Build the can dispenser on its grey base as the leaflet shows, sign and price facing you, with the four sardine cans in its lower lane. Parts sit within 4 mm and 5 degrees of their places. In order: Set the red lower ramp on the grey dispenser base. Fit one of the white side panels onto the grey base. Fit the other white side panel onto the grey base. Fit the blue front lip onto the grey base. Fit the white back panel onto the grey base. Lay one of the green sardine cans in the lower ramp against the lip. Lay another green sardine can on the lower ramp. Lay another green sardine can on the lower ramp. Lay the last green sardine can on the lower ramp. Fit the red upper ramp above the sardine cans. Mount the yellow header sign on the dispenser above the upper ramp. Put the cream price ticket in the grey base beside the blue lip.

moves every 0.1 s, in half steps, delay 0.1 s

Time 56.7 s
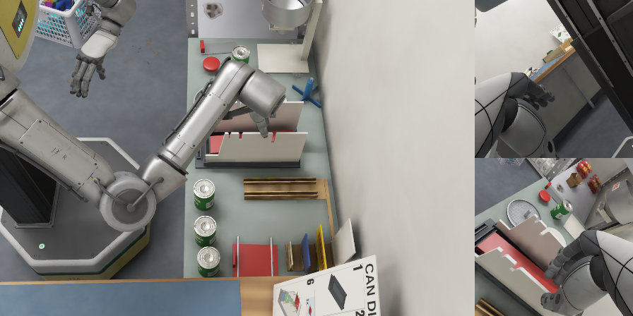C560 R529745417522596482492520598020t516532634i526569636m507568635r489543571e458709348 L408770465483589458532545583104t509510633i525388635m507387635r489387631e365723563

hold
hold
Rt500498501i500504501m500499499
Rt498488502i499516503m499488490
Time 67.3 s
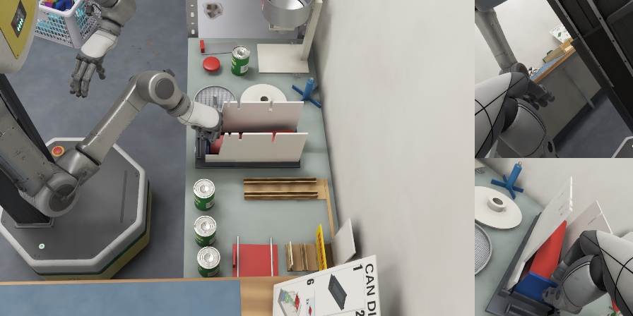C560 R495774426507599492599492490000t517538634i518553635m507548568r489547560e408744369 L408770465483589458532545583104t509510633i525388635m507387635r489387631e365723563

R499502498506500500500t505517494
R497502492511500500500t505517494
R498504490511500500500t505517494
R499506492508500499500t505517494
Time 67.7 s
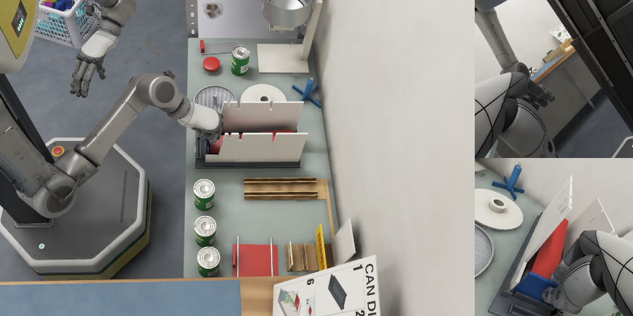C560 R495775426506600497599494490000t517538634i518553635m507548568r489547560e406744369 L408770465483589458532545583104t509510633i525388635m507387635r489387631e365723563

R498508494t505517494
R499506496502500499500t505517494
Rt505517494
Rt505517494
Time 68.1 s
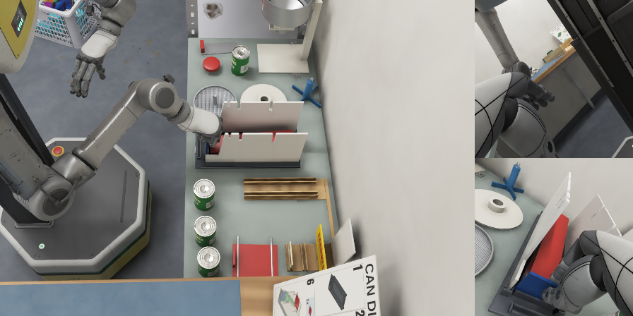C560 R495777426506600500599494490000t517538634i518553635m507548568r489547560e405744367 L408770465483589458532545583104t509510633i525388635m507387635r489387631e365723563

Rt505517494
Rt505517494
R500502500499500503500t502509497i500497499
R502510499499498504500t500501500i500501500
R502510499499498504500t500499500
hold
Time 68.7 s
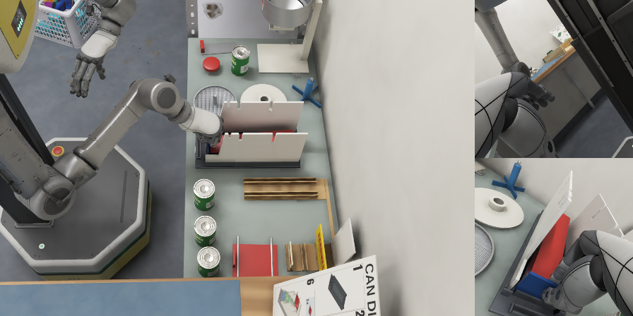C560 R495778426505600500599495490000t516537635i518553635m507548568r489547560e406744367 L408770465483589458532545583104t509510633i525388635m507387635r489387631e365723563

Rt500500499i500502501
Ri499504501
Rt500497499i499508502m500500501r500500501
Rt499493500i498516501m500499506r500498505
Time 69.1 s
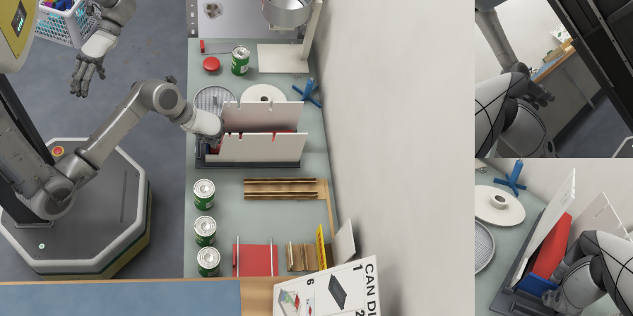C560 R495778426504600500599496491000t516535634i518553635m507548568r489547560e406744368 L408770465483589458532545583104t509510633i525388635m507387635r489387631e365723563

Rt499492500i498519500m500498508
Rt500497500i499510499m500498508r500499506
Rt500501500i499502499m500498504r500499506
Rt501503500i500498500m500500502r500499506
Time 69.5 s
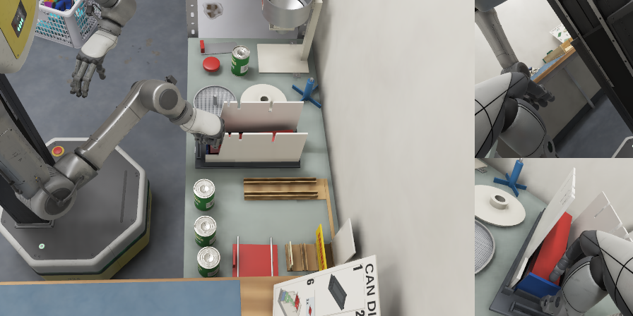C560 R495779426504600500599496491013t515528634i517569635m507546576r489545566e406744367 L408770465483589458532545583104t509510633i525388635m507387635r489387631e365723563

Rt501503500m500500502
Rt501503500i500499500
Rt501503500m500501502
hold
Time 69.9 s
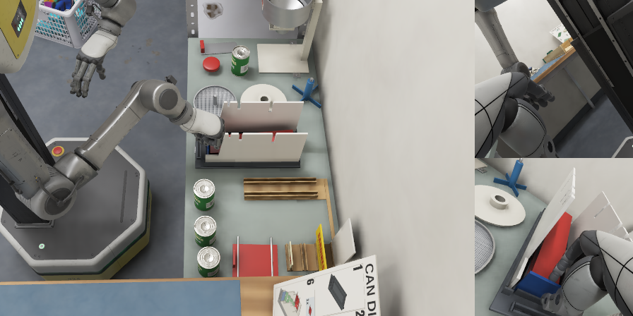C560 R495778426504600500599496491008t516532634i517567635m507546578r489544571e406744367 L408770465483589458532545583104t509510633i525388635m507387635r489387631e365723563

Rt500502500m500501502
hold
hold
hold
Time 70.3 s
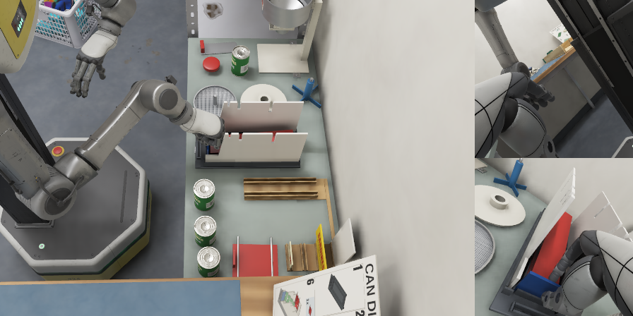C560 R495778426504600500599496491006t516534634i517567635m507547580r489544571e406744367 L408770465483589458532545583104t509510633i525388635m507387635r489387631e365723563

hold
R499480498
R497456499499500496500t500497500i500502500
R497436499499496485500t499494500i500506500e504498488
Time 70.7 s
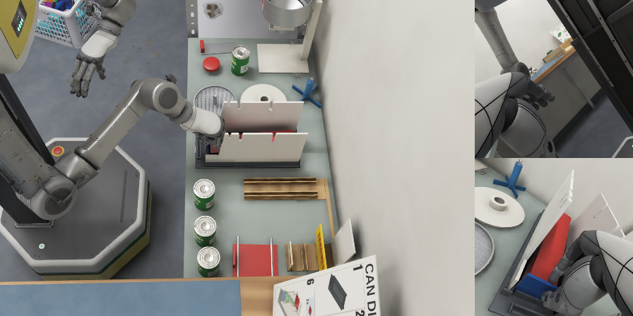C560 R495774426505600499599495491007t516534634i517567635m507547581r489544571e406744368 L408770465483589458532545583104t509510633i525388635m507387635r489387631e365723563

R497424497499492473500t499492500i500508500e496496472
R507404489498490465500e501492463
R520388480498490465500i499504500e516488462
R545390465497492474500e544482463
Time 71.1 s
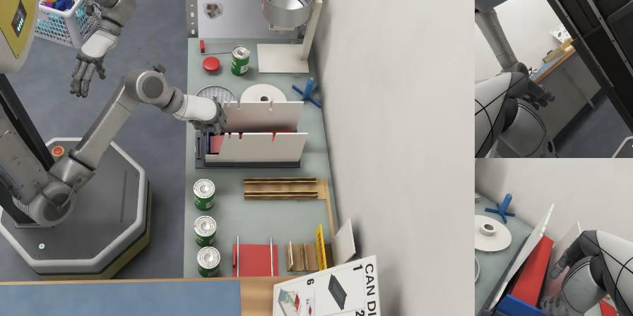C560 R497758424524597499597476496018t515527634i517575635m507547581r489544571e406743363 L408770465483589458532545583104t509510633i525388635m507387635r489387631e365723563

R569406449496494484500t500499500e563474462
R587430434497496492500e569466456
R595450423e564462449
R599470415497498499500
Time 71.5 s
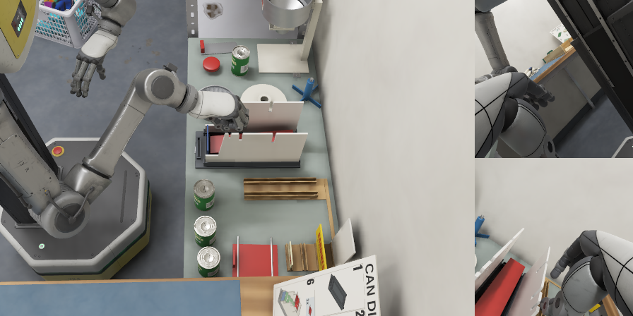C560 R513741413533594498594467501019t515526634i516576635m507547581r489544571e417738355 L408770465483589458532545583104t509510633i525388635m507387635r489387631e365723563

R599480410499498496500 L497498499
R599490409
R598496407
R597502405e538456458
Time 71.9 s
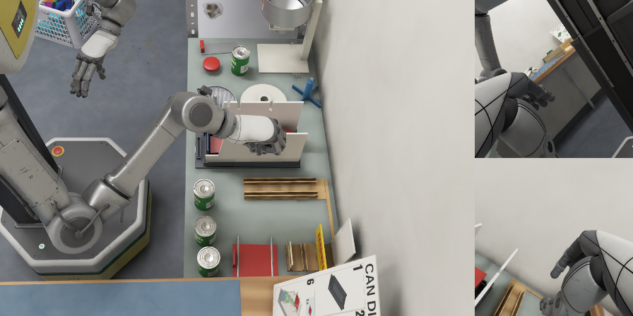C560 R534737395534594497594466502019t515526634i516576635m507547581r489544571e428730344 L408770465483589458532545583104t509510633i525388635m507387635r489387631e365723563

R595506404e539454460
R594506402
R594508402501502497500
R591510401503502497500
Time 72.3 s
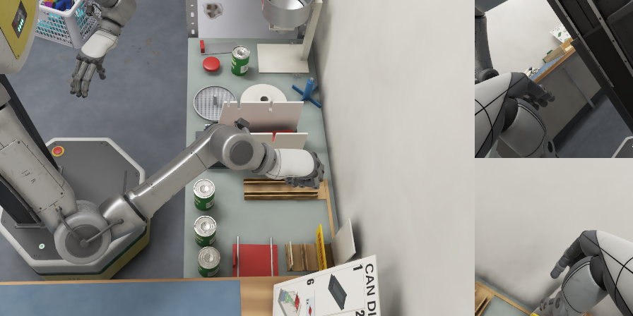C560 R554739375534594498594466502019t514526634i516576635m507547581r489544571e436720336 L408770465483589458532545583104t509510633i525388635m507387635r489387631e365723563

R588512402
R581512407503502497500
R568514418
R541520444
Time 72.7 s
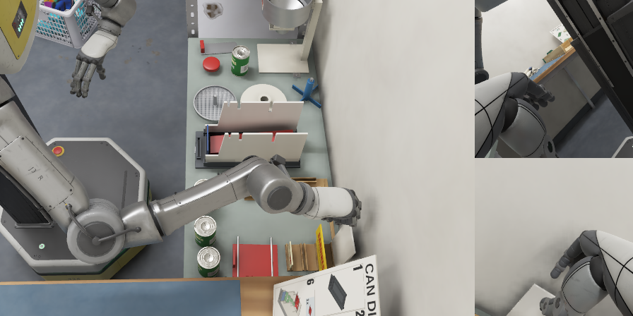C560 R573741355535594500594465500019t514526634i516576635m507547581r489544571e445711334 L408770465483589458532545583104t509510633i525388635m507387635r489387631e365723563

R518524472500502500500
R504518492
hold
hold
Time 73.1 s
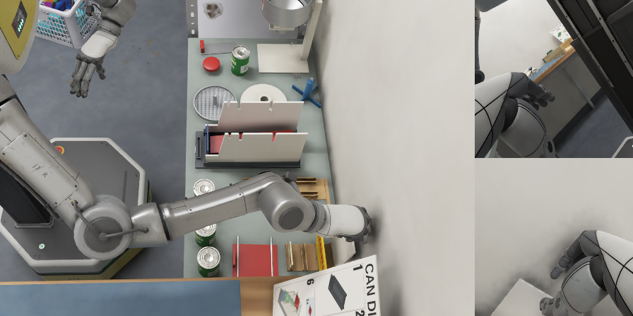C560 R577745350535594500594465499019t514526634i516574635m507547581r489544571e449709335 L408770465483589458532545583104t509510633i525388635m507387635r489387631e365723563

hold
R498516501499500498500
R497532503i500502500
R497544503i500503501
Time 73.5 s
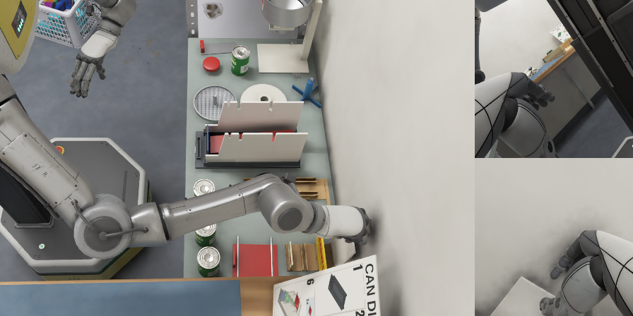C560 R577747350536593499593464499019t514526634i516575635m507547581r489544571e449709336 L408770465483589458532545583104t509510633i525388635m507387635r489387631e365723563

R496542501t500501500i500500501
R496536501t501505500i500496500
R496526501i500493499
R498512501i500493499
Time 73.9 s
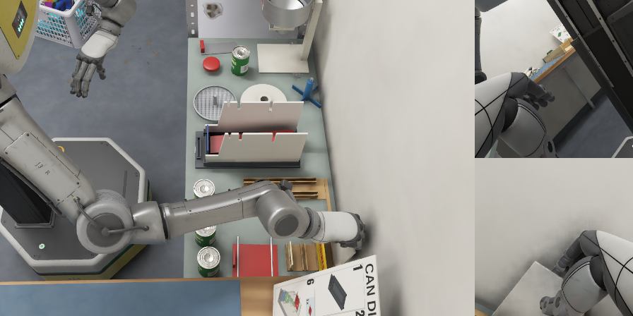C560 R577756350536593499593464499016t515528634i516573636m507547581r489544571e448713339 L408770465483589458532545583104t509510633i525388635m507387635r489387631e365723563

Rt500503500i500495500
Rt500503500i500496500
Rt500503500i500496500
Rt501503500i501495500
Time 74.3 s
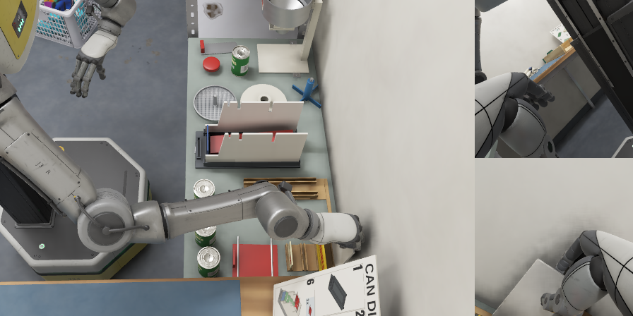C560 R577757350536593499593464499008t516532634i517567635m507547581r489544571e448713340 L408770465483589458532545583104t509510633i525388635m507387635r489387631e365723563

Rt501504500
Ri501496500
Rt500504500i500496500
Rt501504500i500496500
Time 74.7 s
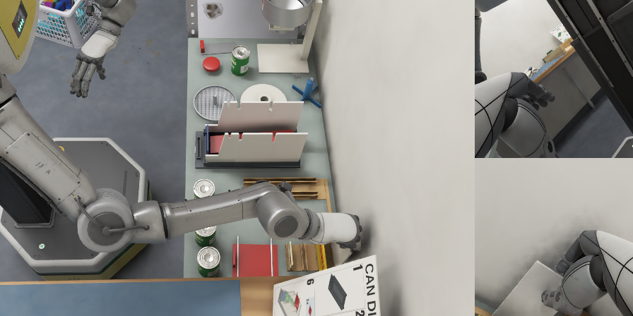C560 R577757350536593499593464499002t516536634i518562635m507547581r489544571e448713340 L408770465483589458532545583104t509510633i525388635m507387635r489387631e365723563

Ri500496500
Rt501504500i501495500
hold
Rt500502500i500497499
